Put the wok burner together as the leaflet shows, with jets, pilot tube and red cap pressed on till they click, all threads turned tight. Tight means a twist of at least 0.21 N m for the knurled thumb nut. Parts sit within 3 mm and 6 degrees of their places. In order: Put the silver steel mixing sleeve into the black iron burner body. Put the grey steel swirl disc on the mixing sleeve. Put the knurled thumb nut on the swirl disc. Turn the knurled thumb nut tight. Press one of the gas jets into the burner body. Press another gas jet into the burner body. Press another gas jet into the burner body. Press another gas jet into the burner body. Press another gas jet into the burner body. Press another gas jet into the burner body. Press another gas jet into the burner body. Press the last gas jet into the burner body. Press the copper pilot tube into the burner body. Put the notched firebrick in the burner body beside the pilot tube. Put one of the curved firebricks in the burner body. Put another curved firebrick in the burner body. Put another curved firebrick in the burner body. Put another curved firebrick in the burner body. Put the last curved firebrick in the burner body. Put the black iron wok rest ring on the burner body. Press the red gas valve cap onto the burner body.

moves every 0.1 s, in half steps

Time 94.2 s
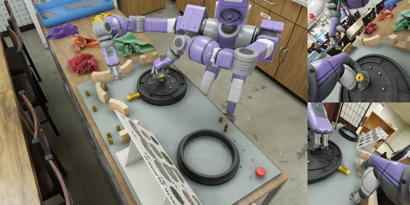C546 R445705499500600500534500406068t515505624i524588626m506588625r490540566e469684579 L502715504502600500600498498018t515470624i524437625m505437624r490459559e585662458

L498498498502588500500r500499497
L500500498502588500500e502548488
L500500500500588500500e492528502
L500500500500590500500t502471488r500499499e476520516
L500500500502586500500t501475491i498513496m501511496e466512526
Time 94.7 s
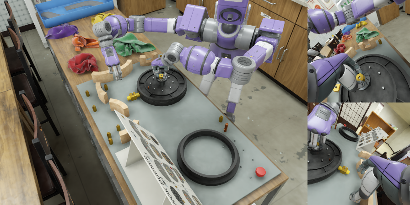C546 R445705499500600500534500406068t515505624i524588626m506588625r490540566e469684579 L502715504501600499566498425018t515470624i524437625m505437624r490458556e584672456

L500498500502562500500t500489497i499505499m500505499e468502526
L500498500500532500500t501500500i500499500m499500500r500501501
L500498500500506500500t501501500m499499500
L500500500500488500500t501502500i500498500m500498500
L500500498498458500500t500502500i500498500m500498500
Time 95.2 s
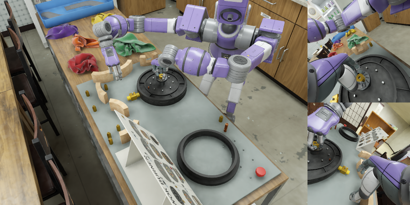C546 R445705499500600500534500406068t515505624i524588626m506588625r490540566e469684578 L501715503501600499556499417023t516473624i525434625m505435625r490459557e581672459

L500500498498426500500t500504500i500495500m500495500e536438480
L500500500500414502500t500505500i499494500m501495500r500501504
L500500500500416502500r500501506
L500500502502420500500t500502500i499498500m501498500e508450512
L500500502502420500500r500500505e494498506
